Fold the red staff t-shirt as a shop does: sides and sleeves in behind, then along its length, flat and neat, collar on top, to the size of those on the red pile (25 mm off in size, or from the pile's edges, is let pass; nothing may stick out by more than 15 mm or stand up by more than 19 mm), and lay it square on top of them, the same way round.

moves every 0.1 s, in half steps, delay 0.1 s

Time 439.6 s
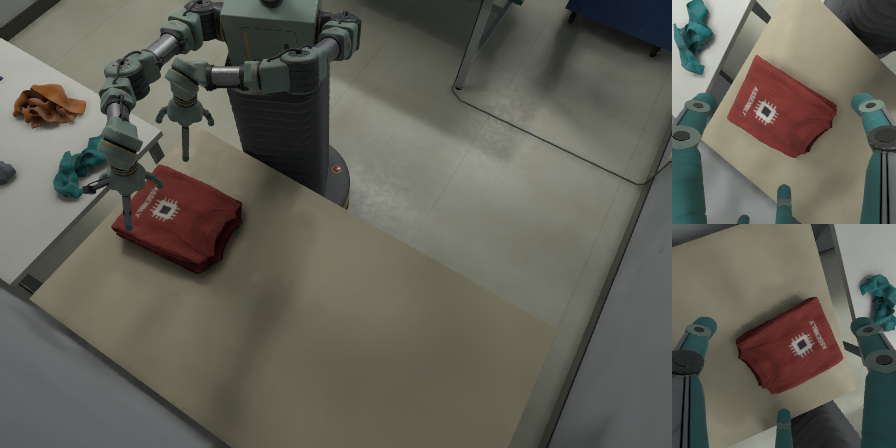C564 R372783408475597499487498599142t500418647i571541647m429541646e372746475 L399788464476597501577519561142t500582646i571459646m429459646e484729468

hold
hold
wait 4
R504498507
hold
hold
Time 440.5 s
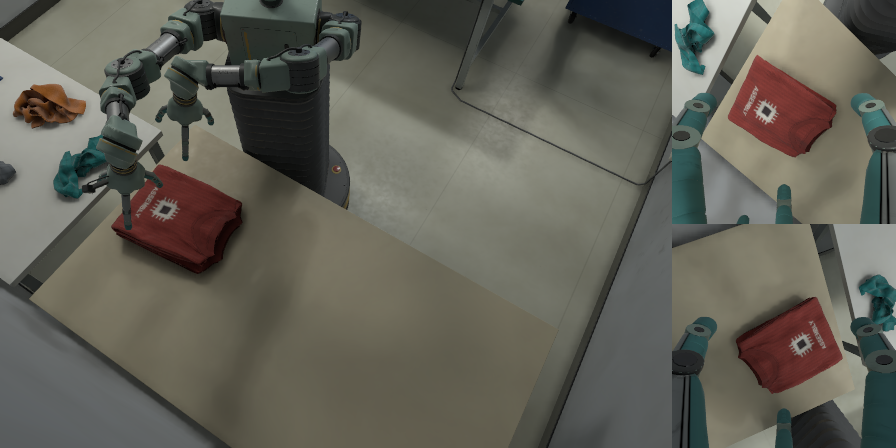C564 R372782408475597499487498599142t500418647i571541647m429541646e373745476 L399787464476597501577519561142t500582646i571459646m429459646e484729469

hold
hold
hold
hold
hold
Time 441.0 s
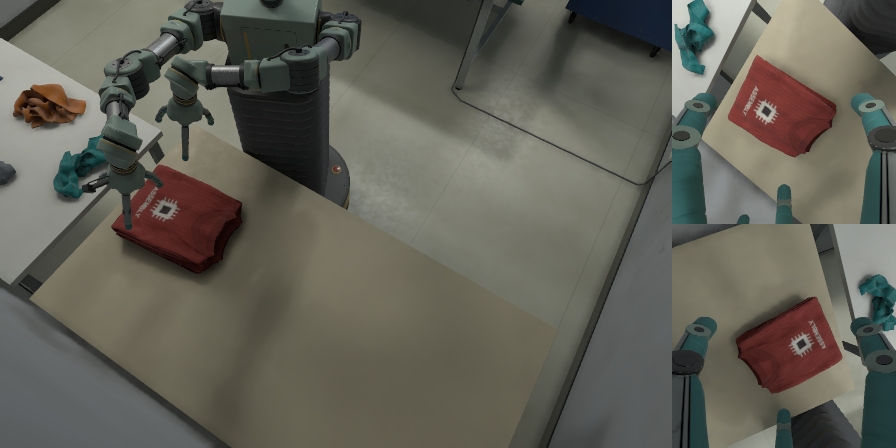C564 R372782408475597499487498599142t500418647i571541647m429541646e372745476 L399787464476597501577519561142t500582646i571459646m429459646e484729469

hold
hold
hold
hold
hold
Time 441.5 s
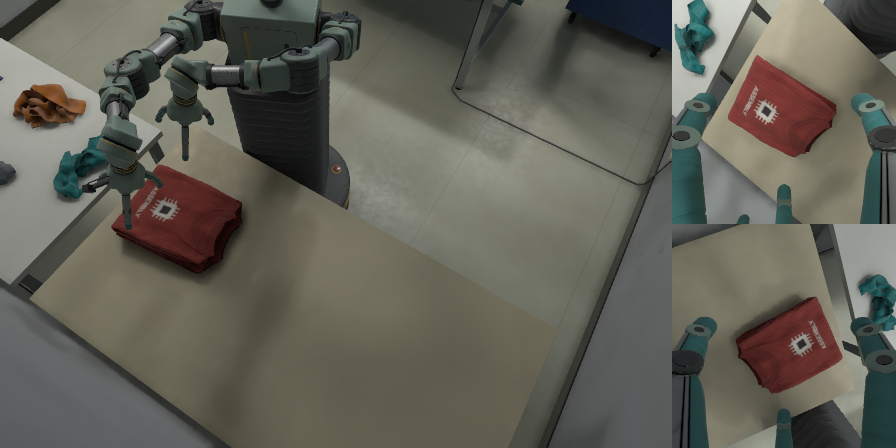C564 R372782408475597499487498599142t500418647i571541647m429541646e372745476 L399787464476597501577519561142t500582646i571459646m429459646e484729469

done
